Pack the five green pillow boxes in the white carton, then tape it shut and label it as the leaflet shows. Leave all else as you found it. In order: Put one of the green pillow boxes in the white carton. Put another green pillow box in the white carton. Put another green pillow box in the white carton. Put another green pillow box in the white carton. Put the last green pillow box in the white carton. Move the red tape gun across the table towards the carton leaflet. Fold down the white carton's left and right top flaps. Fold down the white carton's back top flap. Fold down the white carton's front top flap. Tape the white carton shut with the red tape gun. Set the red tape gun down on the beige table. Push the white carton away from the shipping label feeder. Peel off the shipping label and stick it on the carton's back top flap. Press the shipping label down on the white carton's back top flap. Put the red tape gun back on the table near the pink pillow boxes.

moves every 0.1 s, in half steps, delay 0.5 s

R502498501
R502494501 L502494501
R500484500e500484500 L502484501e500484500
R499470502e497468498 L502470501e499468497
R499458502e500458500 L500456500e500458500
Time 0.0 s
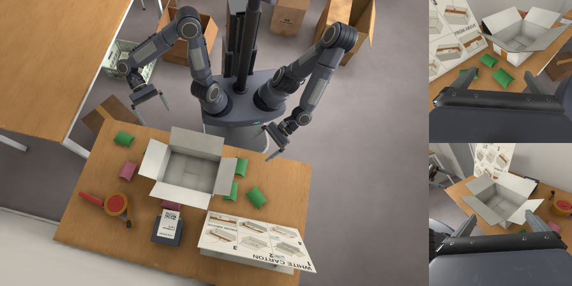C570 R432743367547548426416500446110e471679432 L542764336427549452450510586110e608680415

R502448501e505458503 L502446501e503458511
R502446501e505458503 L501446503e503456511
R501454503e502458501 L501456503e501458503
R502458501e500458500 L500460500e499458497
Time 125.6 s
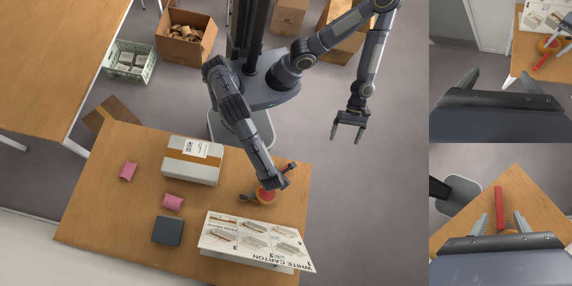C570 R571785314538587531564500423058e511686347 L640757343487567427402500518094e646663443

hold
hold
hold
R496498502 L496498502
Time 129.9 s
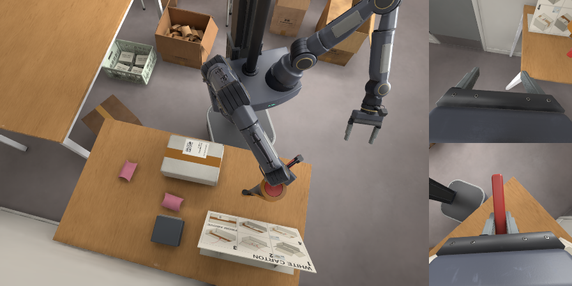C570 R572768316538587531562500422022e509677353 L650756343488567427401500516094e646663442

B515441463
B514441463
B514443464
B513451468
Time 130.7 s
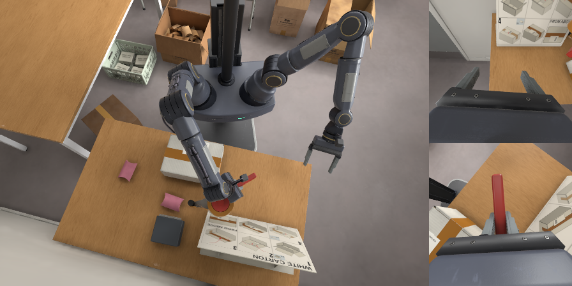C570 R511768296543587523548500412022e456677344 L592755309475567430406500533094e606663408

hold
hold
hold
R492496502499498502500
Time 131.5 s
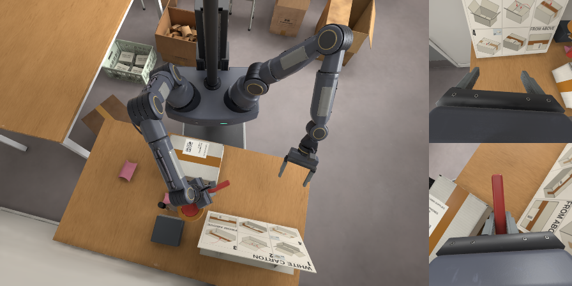C570 R491768292544588521543500409022e439677343 L573756300471567432408500539094e592663398

R384498503499446502500
R384498503499446502500
R385498501499446502500
R382496499498446503500
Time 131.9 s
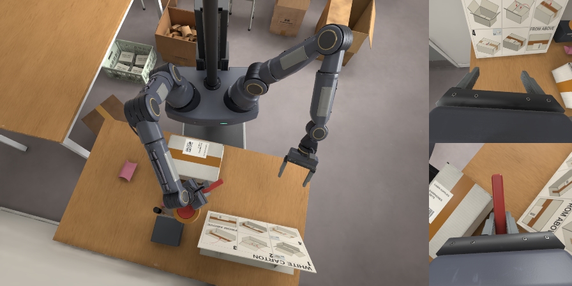C570 R481768292540587528558500418022e435679341 L573756300471567432408500539094e592663398

R382498499496446502500
R382498499497446501500
R386498499499446502500
R384498498499446502500
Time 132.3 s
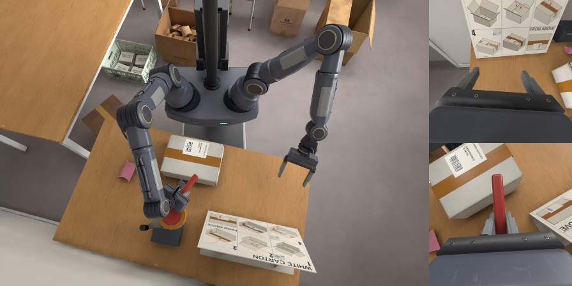C570 R456768292526587542585500447022e428684338 L573756300471567432408500539094e592663398

R383496497497446501500
R381496496497446501500
R384496496497446501500
R385498494498446499500
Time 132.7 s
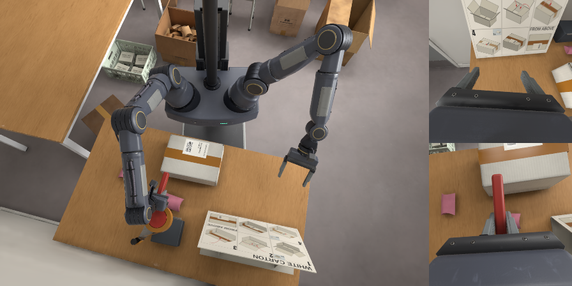C570 R431768292507587548599501485022e423688337 L573756300471567432408500539094e592663398

R386502492498446499500
R387510493497446501500
R387520493496446500500
R387530493497448498500
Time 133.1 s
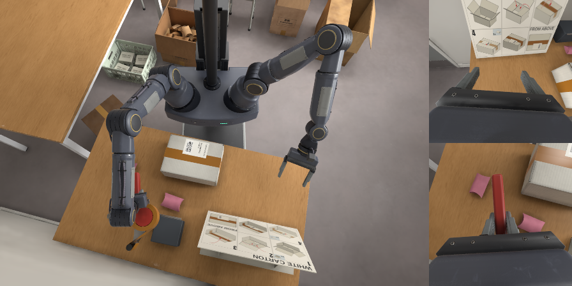C570 R406768291487587547597501525022e418690337 L573756300471567432408500539094e592663398

R390542493498448499500
R399550493498450499500
R406556493499454497500
R418560493499460497500
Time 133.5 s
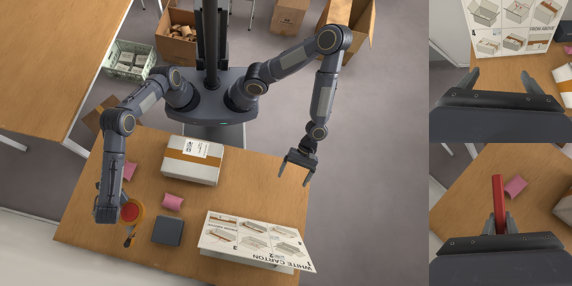C570 R382771290470587539580501560022e411691339 L573756300471567432408500539094e592663398

R445572495498472499500
R475576499497486498500
R496566500
R502554501500498496536
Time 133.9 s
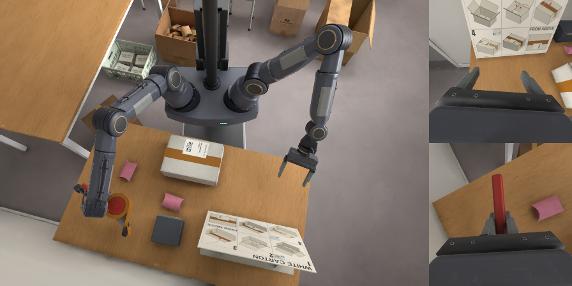C570 R359781288458587526553500585022e403696341 L573755300471567432408500539094e592663398

R502540501
R503530502
R503514502
R503504502
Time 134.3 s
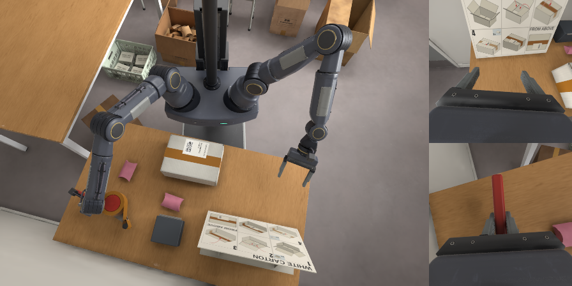C570 R351797287454587520541501591022e399705339 L573756300471567432408500539094e592663398

hold
hold
hold
hold
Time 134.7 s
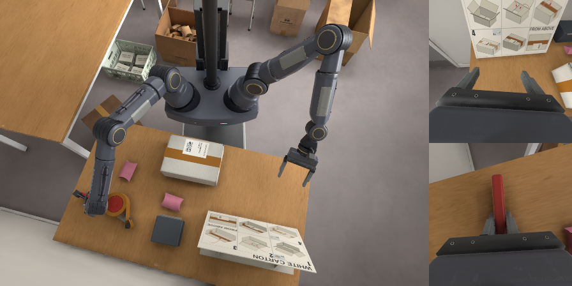C570 R351803287455587520541500591036e399710338 L573755300471567432408500539094e592663398

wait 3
R502498501
hold
hold
R501498503
R501494503
R502478501
R503456499
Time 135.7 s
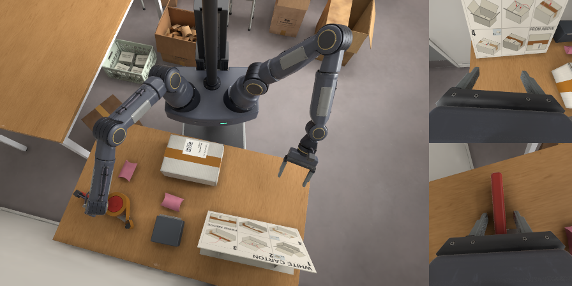C570 R352804287456587520541500591058e399710338 L573756300471567432408500539094e592663398

R504432500
R506418501
R507410500e499452521
R508408498e502456520
R505408499
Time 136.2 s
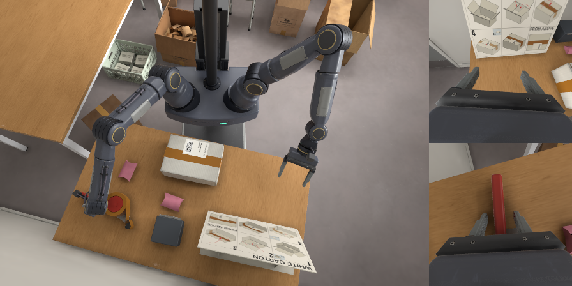C570 R352799287456587520541500591058e399707338 L573756300471567432408500539094e592663398

R505414499
R504432500
R504454500
R502474501
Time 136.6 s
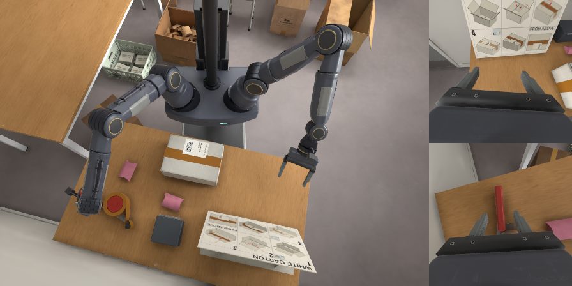C570 R353781286456587520541500591058e400696343 L573756300471567432408500539094e592663398

hold
hold
hold
hold
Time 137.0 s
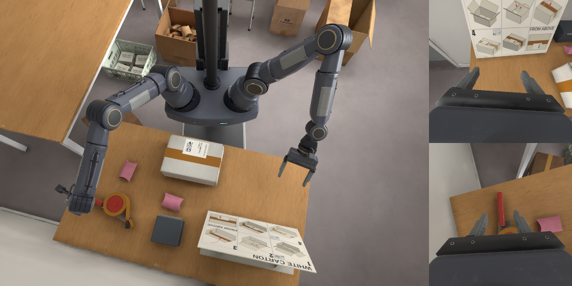C570 R354767286456587520541500591058e402689345 L573756300471567432408500539094e592663398

hold
hold
hold
hold
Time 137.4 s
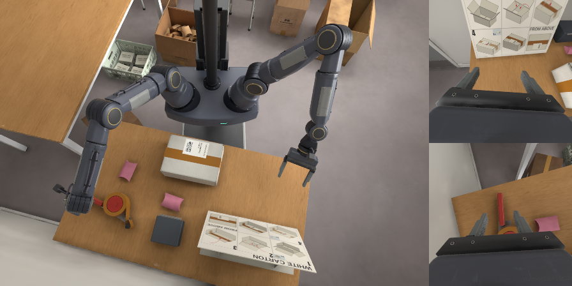C570 R354766286456587520541500591058e402689345 L573756300471567432408500539094e592663398

hold
hold
hold
hold
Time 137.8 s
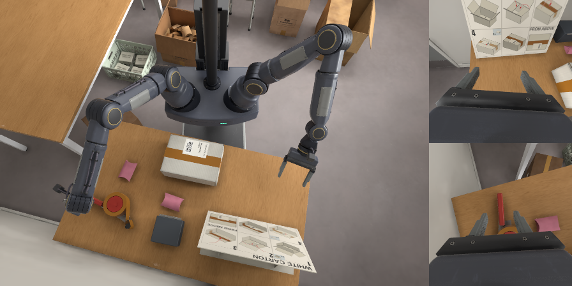C570 R354766286456587520541500591058e402689345 L573756300471567432408500539094e592663398

hold
hold
hold
hold
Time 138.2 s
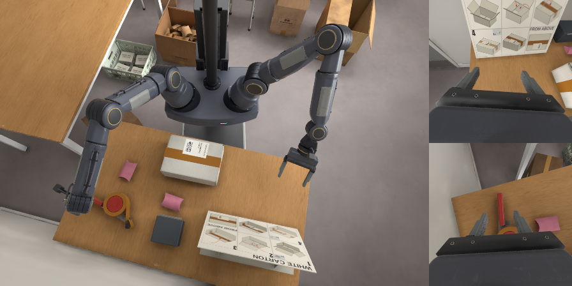C570 R354766286456587520541500591058e402689345 L573756300471567432408500539094e592663398

done
